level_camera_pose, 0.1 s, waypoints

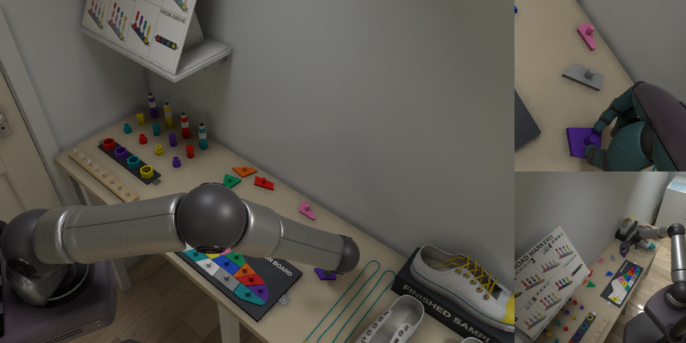R 186 922 624, 0 100 0, 25 0 97, 9, tips 15 30 124, 15 64 126, 7 43 74, -10 40 66, -21 39 60. Camera 955, 0 69 72, 100 -1 0
R546731406500600500525500597009t500500500i500500500m500500500r500500500l500500500

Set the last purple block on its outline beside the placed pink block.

R546733406500600500525500597002t500503500i501493499
